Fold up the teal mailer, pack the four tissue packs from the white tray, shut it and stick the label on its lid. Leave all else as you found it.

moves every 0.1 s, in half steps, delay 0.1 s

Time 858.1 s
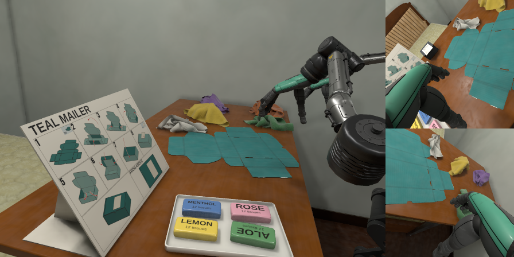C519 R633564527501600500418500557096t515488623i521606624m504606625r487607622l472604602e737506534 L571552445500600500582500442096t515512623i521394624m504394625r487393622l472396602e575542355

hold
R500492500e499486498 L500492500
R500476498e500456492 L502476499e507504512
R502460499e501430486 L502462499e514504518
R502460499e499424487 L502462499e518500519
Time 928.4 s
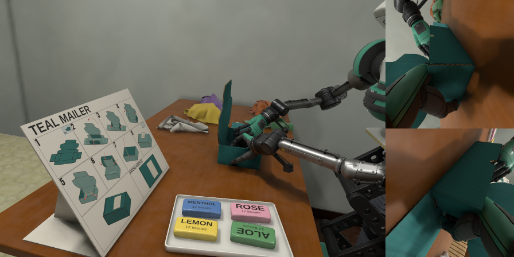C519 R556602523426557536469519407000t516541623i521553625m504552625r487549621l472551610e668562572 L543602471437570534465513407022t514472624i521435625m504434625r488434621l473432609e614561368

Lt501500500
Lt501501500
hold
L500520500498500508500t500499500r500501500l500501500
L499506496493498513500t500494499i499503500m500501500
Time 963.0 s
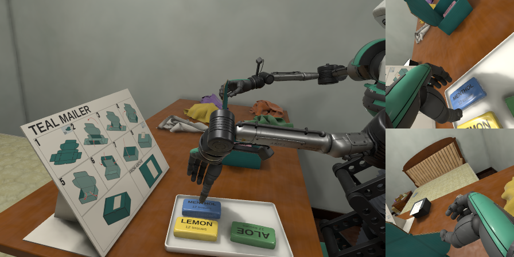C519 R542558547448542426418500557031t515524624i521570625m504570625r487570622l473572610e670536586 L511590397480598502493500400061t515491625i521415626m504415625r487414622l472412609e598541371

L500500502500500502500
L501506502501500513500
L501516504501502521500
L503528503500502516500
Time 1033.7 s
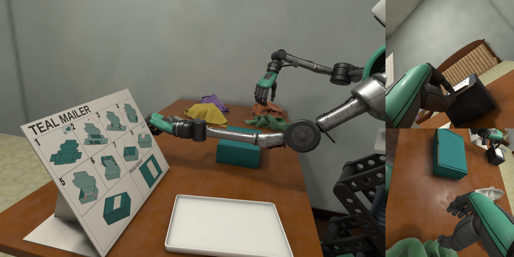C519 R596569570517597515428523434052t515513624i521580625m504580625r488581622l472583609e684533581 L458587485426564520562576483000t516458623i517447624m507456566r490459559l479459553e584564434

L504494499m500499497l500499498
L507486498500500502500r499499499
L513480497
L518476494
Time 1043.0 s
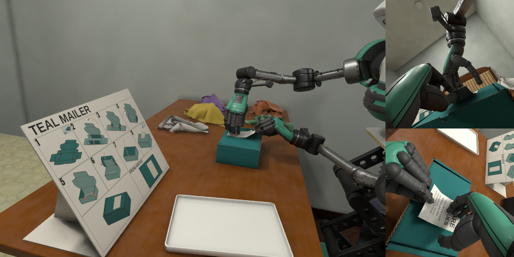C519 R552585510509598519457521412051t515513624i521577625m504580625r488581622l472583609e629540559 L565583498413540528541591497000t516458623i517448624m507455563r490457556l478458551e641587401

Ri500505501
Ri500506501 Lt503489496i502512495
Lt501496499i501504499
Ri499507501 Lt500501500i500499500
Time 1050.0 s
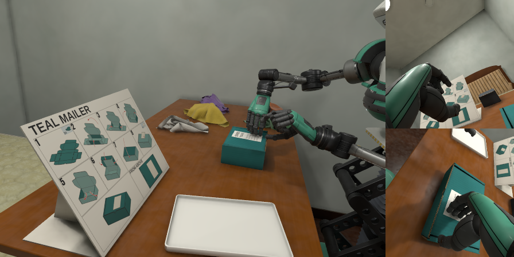C519 R575586510509598519455521413051t515513624i521579625m504579625r488581622l472583609e645542573 L560564448413540528541591498026t515482624i515425625m506457574r490460566l479461559e641559353

Ri500502501m500503501
hold
hold
hold
R502478507 L500500500
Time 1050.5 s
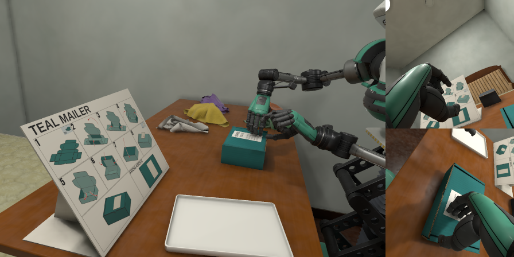C519 R575586510509598519455521413052t515513624i521579626m504580625r488581622l472583609e645542573 L561563447413540528541591498026t515482624i515425625m506457574r490460566l479461559e641559352

R504450515
R509426537m500500499
R516422560i500500499m500499499
R520430577 L502500500
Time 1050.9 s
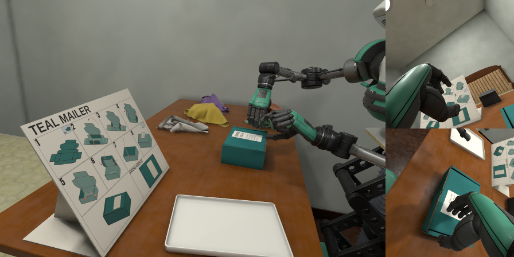C519 R576577514510598520455522413054t515513624i521581626m504582626r488581622l472583609e646539575 L560564447413540528541591498026t515482624i515425625m506457574r490460566l479461559e641559352

R521440581i500499500m500499500
R520452577
R517460564
R511468548e523478516
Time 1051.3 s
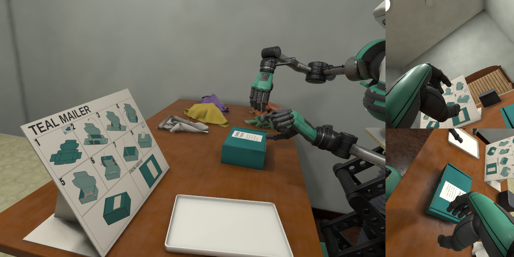C519 R581564530510598520455522413053t515513624i521580626m504581625r488581622l472583609e654533582 L561564447413540528541591497026t515482624i515425625m506457574r490460566l479461559e641559352

R508476535
R504488519
hold
hold
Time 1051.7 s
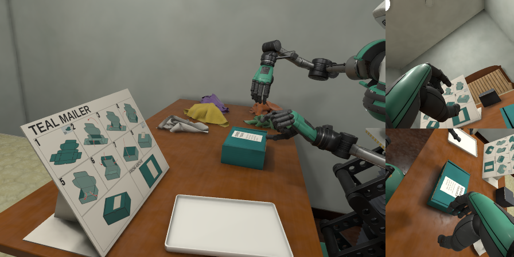C519 R582559538510597520455522413052t515513624i521580626m504580625r488581622l472583609e658529584 L561564447413540528541591498026t515482624i515425625m506457574r490460566l479461559e641559352

hold
hold
hold
hold
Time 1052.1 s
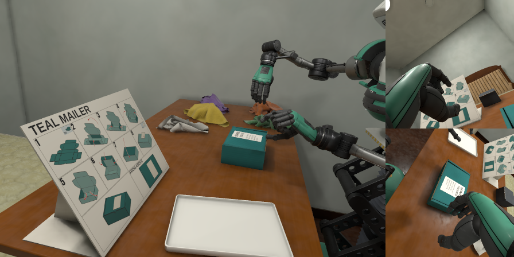C519 R582559538510597520455523413052t515513624i521580626m504580625r488581622l472583609e658529584 L561564447413540528541591498026t515482624i515425625m506457574r490460566l479461559e641559352

hold
hold
hold
hold
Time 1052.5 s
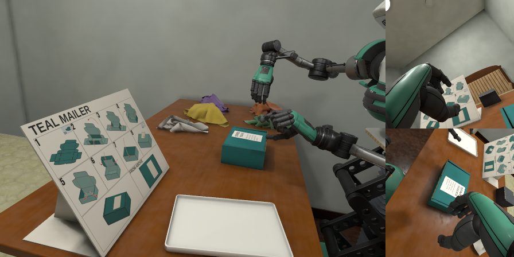C519 R582559538510597520455523413052t515513624i521580626m504580625r488581622l472583609e658529584 L561564447413540528541591498026t515482624i515425625m506457574r490460566l479461559e641559352

done
